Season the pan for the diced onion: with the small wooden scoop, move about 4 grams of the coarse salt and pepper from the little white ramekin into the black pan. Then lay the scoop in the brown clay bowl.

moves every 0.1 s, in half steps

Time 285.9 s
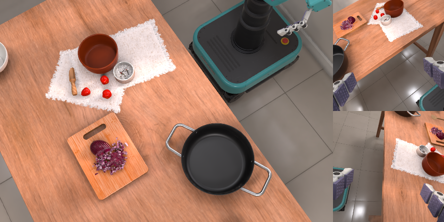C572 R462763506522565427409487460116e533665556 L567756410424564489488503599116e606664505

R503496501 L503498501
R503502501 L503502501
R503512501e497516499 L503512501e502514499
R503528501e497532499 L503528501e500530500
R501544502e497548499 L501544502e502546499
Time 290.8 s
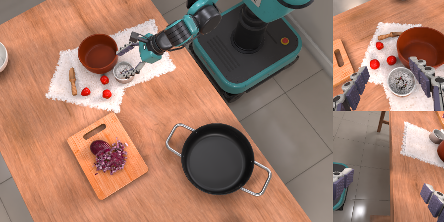C572 R462796506522565428409487460116e533698556 L440795388424564491485496599076e568710451

L359504476502498503497
L359504476
L362504476502498503500
L369512479
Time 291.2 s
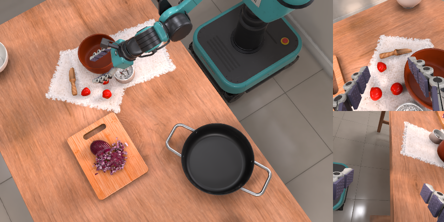C572 R462796506522565428409487460116e533698556 L417796385423564492484494599073e553723445

L380522481501498502497
L400540483
L421558485
L441576491
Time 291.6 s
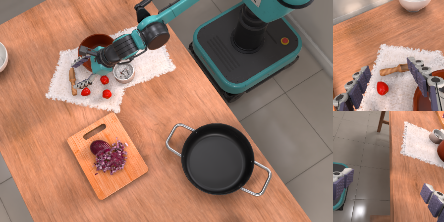C572 R462796507522565428409487460116e534698556 L400803382423564492484494598070e541742441

L458584494
L473576496
L485556496501500502500
L493532497
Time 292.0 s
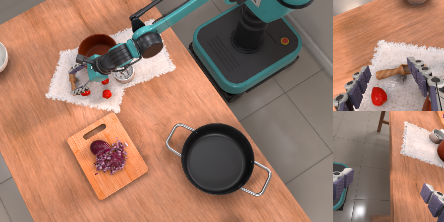C572 R462796507522565427409487460116e534698556 L395815381423563491484493598070e536755439

hold
hold
hold
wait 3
L504494499
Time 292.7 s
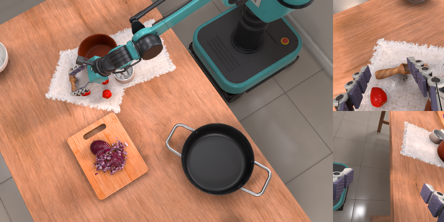C572 R462796507522565427409487460116e533698556 L395817381423563492484493598070e535757439

L506492501
hold
hold
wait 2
L502500499
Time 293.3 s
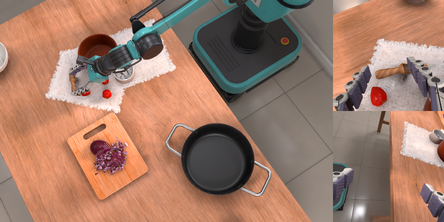C572 R462796507522565427409487460116e533698556 L395816381423563492484493598070e536756439

L499504498
L496512498
L493518497
L492522498
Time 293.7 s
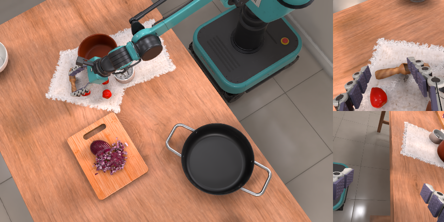C572 R462796507522565427409487460116e533698556 L394818381423563492484493598070e535759439

L492524498
L494518499
L497512499
hold
